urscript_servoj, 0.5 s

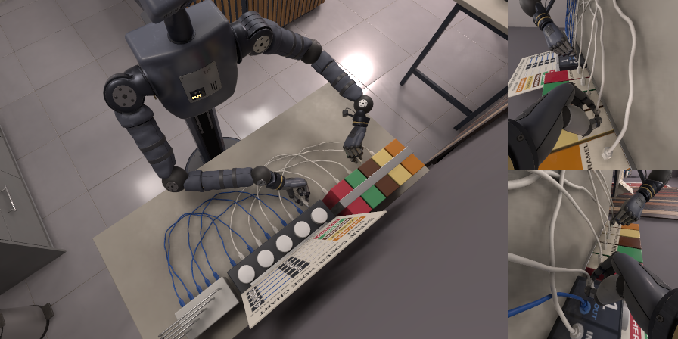R joints 36 5 -65 82 13 -36 -42, 564 151 915, 80 7 -60, -9 100 0, 4, tips 16 33 124, 16 60 125, 7 45 64, -10 43 57, -22 42 52. L joints -2 53 0 82 108 -49 -134, 535 448 915, 76 7 -64, -9 100 0, 3, tips 16 -34 124, 16 -61 125, 7 -45 63, -10 -43 56, -22 -42 51. Torso joints 798. Base. Camera 718 -151 1937, -34 18 -92, 52 85 -2
servoj([0.6306, 0.0857, -1.1311, 1.4376, 0.2307, -0.6295, -0.7248]) # right
rq_move(245) # right
set_thumb([0.016, 0.033, 0.124]) # right
set_index([0.016, 0.060, 0.125]) # right
set_middle([0.007, 0.045, 0.064]) # right
set_ring([-0.010, 0.043, 0.057]) # right
set_little([-0.022, 0.042, 0.052]) # right
servoj([-0.0337, 0.9290, -0.0002, 1.4311, 1.8895, -0.8600, -2.3313]) # left
rq_move(246) # left
set_thumb([0.016, -0.034, 0.124]) # left
set_index([0.016, -0.061, 0.125]) # left
set_middle([0.007, -0.045, 0.063]) # left
set_ring([-0.010, -0.043, 0.056]) # left
set_little([-0.022, -0.042, 0.051]) # left
set_torso([0.798])
set_base([0.000, 0.000, 0.0000])

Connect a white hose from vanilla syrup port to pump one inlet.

servoj([0.6547, 0.0757, -1.1332, 1.3928, 0.2558, -0.5997, -0.7356]) # right
rq_move(255) # right
set_thumb([0.016, 0.041, 0.122]) # right
set_index([0.017, 0.052, 0.124]) # right
set_middle([0.007, 0.045, 0.063]) # right
set_ring([-0.010, 0.043, 0.056]) # right
set_little([-0.021, 0.042, 0.051]) # right
servoj([0.0287, 0.9161, -0.0321, 1.3850, 1.8752, -0.8775, -2.3329]) # left
rq_move(255) # left
set_thumb([0.016, -0.042, 0.122]) # left
set_index([0.017, -0.053, 0.123]) # left
set_ring([-0.011, -0.043, 0.056]) # left
set_little([-0.021, -0.042, 0.051]) # left
set_base([0.000, 0.000, 0.0001])
